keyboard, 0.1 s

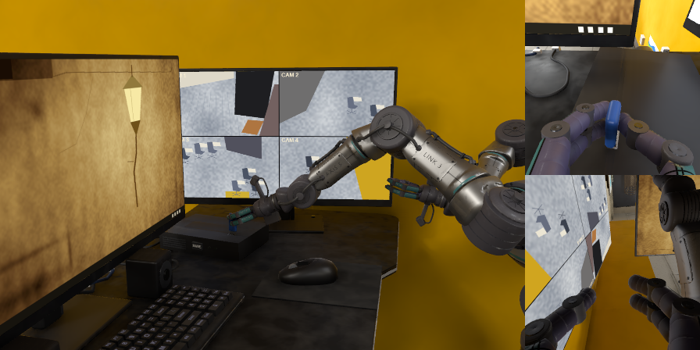R 276 259 1113, -92 -26 30, -31 0 -95, 22, tips 0 -17 96, 8 16 97, -8 16 97. L -65 333 1099, -86 42 28, 33 4 94, 2, tips 0 7 94, 8 -6 97, -8 -6 96. Camera 413, 0 21 98, 100 1 0

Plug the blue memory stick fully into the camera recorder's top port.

L> x2
